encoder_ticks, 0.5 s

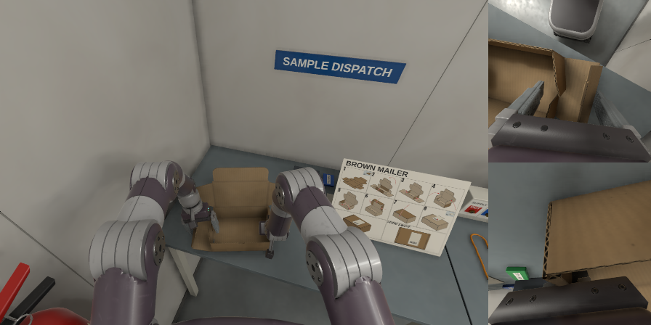R joints -17 62 20 92 16 -28 -3, 529 -74 26, 55 3 -84, -6 100 0, 14. L joints 4 57 27 66 17 41 -15, 488 180 52, -14 -20 -97, -6 98 -19, 94. Torso joints 773. Base. Camera 21 7 873, 72 3 -69, 4 -100 0
1856,2755,2274,3098,2230,1735,2014,14,2096,2700,2352,2796,2239,2511,1874,94,773,0,0,2048

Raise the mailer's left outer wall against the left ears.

1845,2777,2281,3084,2237,1698,2015,9,2110,2610,2404,2844,2453,2509,1682,93,772,0,0,2047
